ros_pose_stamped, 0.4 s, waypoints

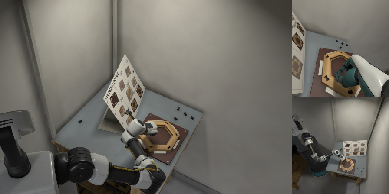R 385 -586 77, 24 -1 -97, 29 -95 8, 0, tips 15 37 124, 16 55 126, 6 45 63, -10 42 56, -22 41 51. Base. Camera -589 -177 1390, 67 -26 -70, -29 -95 7
pose: {position: {x: 0.3853, y: -0.5858, z: 0.0774}, orientation: {x: 0.982, y: 0.150, z: 0.117, w: 0.024}}
gripper: {position: 0.0000}
thumb: {thumb_x: 0.0149, thumb_y: 0.0369, thumb_z: 0.1245}
index: {index_x: 0.0162, index_y: 0.0546, index_z: 0.1257}
middle: {middle_x: 0.0062, middle_y: 0.0450, middle_z: 0.0631}
ring: {ring_x: -0.0101, ring_y: 0.0423, ring_z: 0.0561}
little: {little_x: -0.0218, little_y: 0.0414, little_z: 0.0511}
base: {forward: 0.0000, left: 0.0000, turn_left: 0.000}

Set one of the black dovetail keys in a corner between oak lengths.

pose: {position: {x: 0.3823, y: -0.6843, z: 0.0914}, orientation: {x: 0.992, y: 0.015, z: 0.117, w: 0.045}}
thumb: {thumb_x: 0.0159, thumb_y: 0.0494, thumb_z: 0.1206}
index: {index_x: 0.0181, index_y: 0.0424, index_z: 0.1213}
middle: {middle_x: 0.0062, middle_y: 0.0450, middle_z: 0.0630}
ring: {ring_x: -0.0106, ring_y: 0.0427, ring_z: 0.0556}
little: {little_x: -0.0214, little_y: 0.0413, little_z: 0.0511}
base: {forward: -0.0001, left: -0.0001, turn_left: 0.000}
